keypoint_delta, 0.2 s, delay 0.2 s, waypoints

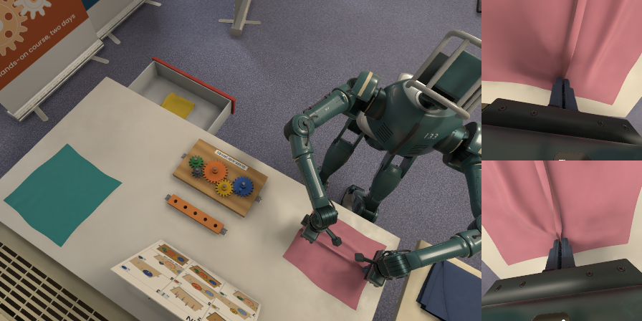R 317 1141 250, -1 100 -3, -56 -3 -83, 4. L 521 1141 117, 1 100 3, 55 -3 83, 2. Base. Camera 1955, 5 90 43, 100 -6 0

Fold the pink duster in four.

R500480499503500506497500498 L500480501498500494502500502 B500500500
